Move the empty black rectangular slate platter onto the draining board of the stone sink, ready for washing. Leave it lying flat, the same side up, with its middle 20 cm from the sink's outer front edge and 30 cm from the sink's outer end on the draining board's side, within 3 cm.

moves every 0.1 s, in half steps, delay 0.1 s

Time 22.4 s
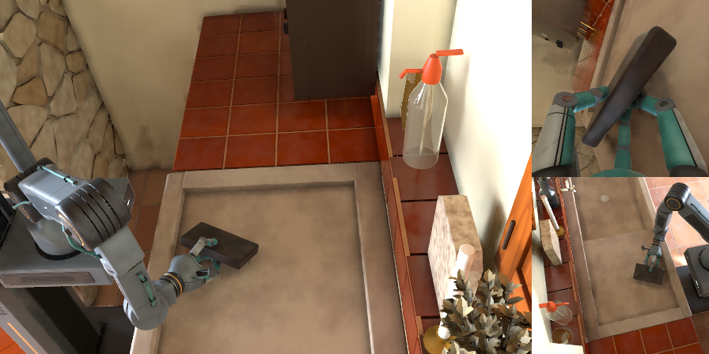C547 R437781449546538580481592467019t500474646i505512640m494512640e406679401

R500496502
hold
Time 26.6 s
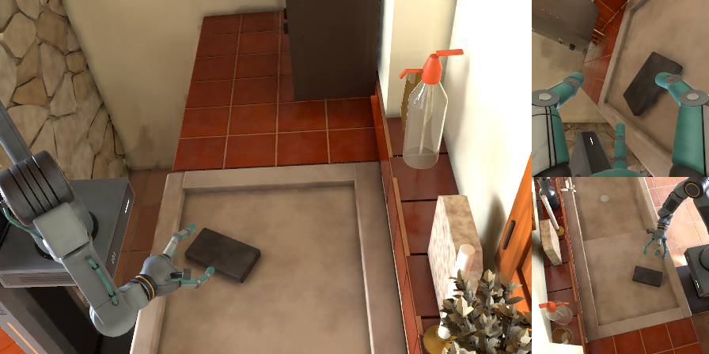C547 R428759434546538580481593467132t500425647i564537648m436536648e387660401

Rt500495499
hold
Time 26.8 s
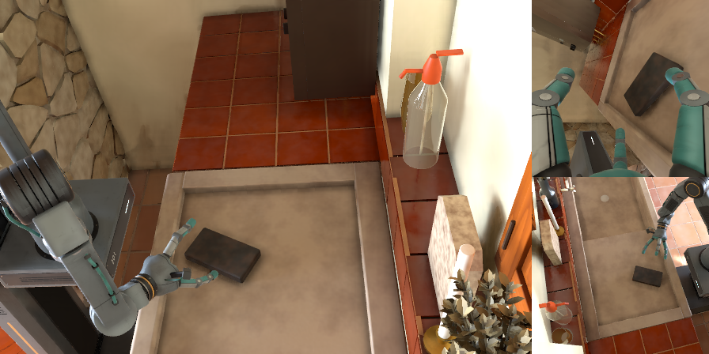C547 R429759434546538580481593468140t500422647i567539647m433539647e387660401

hold
Rt500501500
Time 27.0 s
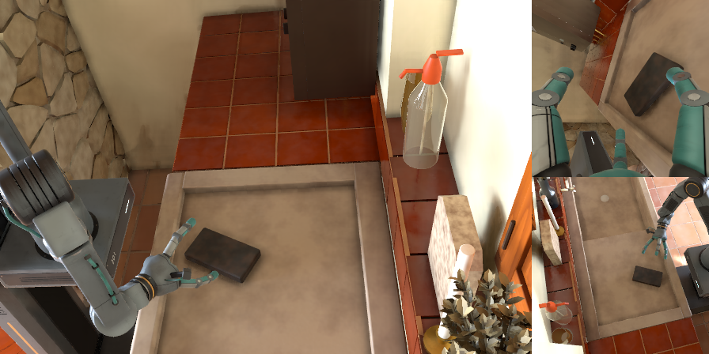C547 R429759434546537580481593468141t500420647i568539647m432539647e387660401

Rt500501500
R500500500
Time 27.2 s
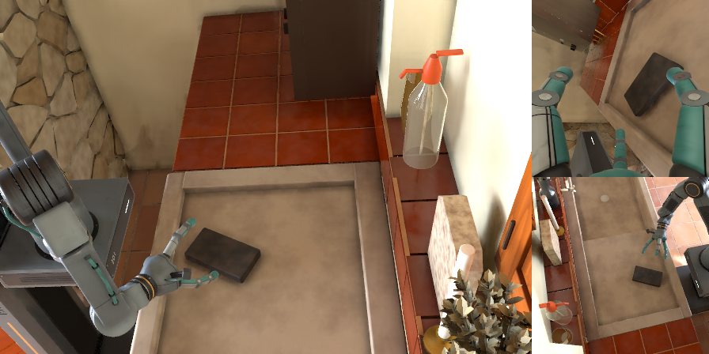C547 R429759434546537580481593468141t500421647i568539647m432539647e387660401

hold
hold
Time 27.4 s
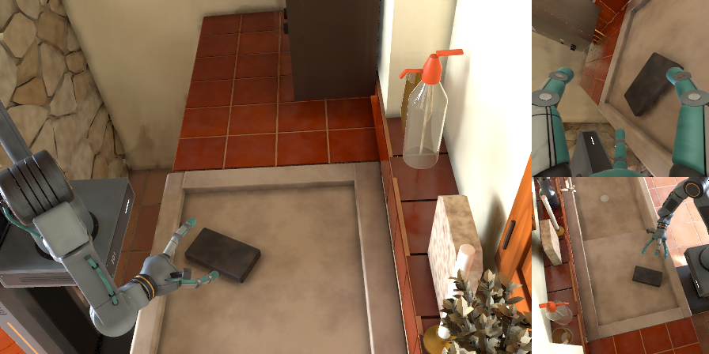C547 R429759434546537581481593468141t500421647i568539647m432539647e387660401

hold
hold
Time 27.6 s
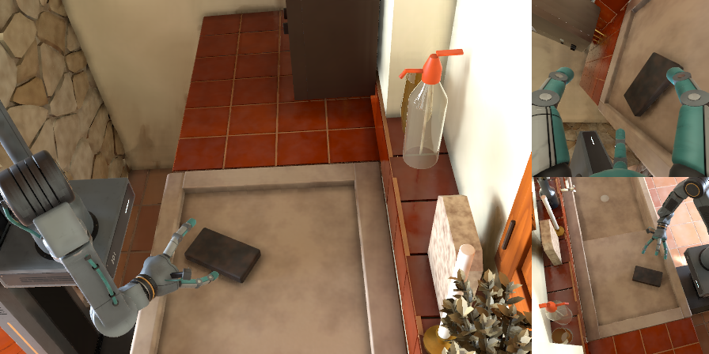C547 R429759434546537581481593468141t500421647i568539647m432539647e387660401

hold
hold
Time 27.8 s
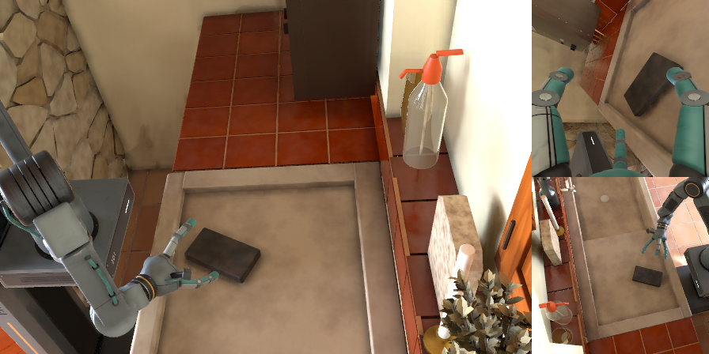C547 R429759434546537581481593468141t500421647i568539647m432539647e387660401

hold
hold
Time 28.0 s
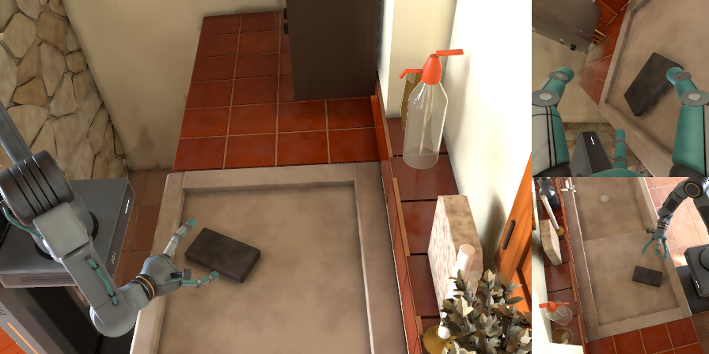C547 R429759434546537581481593468141t500421647i568539647m432539647e387660401

hold
hold
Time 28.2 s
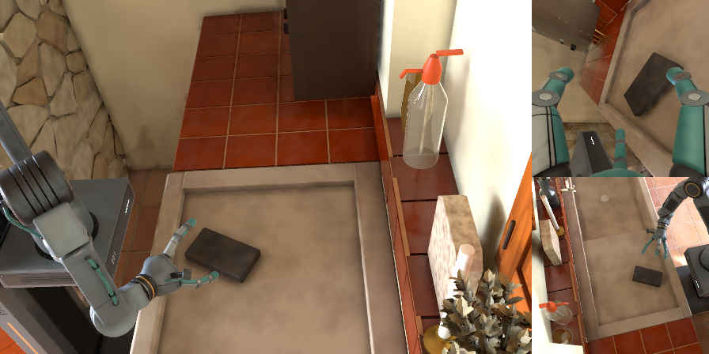C547 R429759434546537581481593468141t500421647i568539647m432539647e387660401

hold
hold
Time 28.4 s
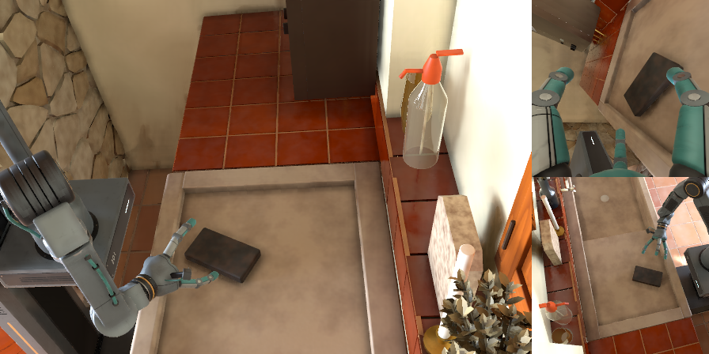C547 R429759434546537581481593468141t500421647i568539647m432539647e387660401

hold
hold
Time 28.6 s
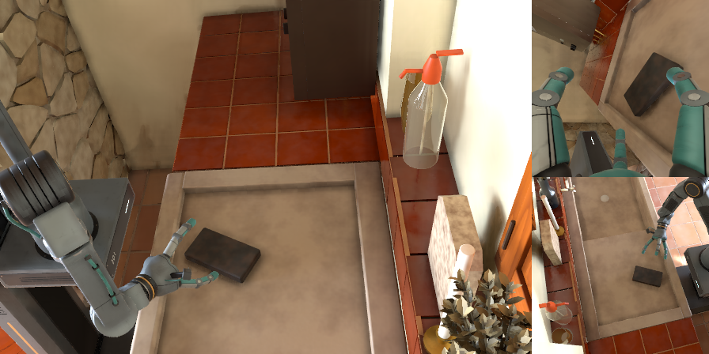C547 R429759434546537581481593468141t500421647i568539647m432539647e387660401

done
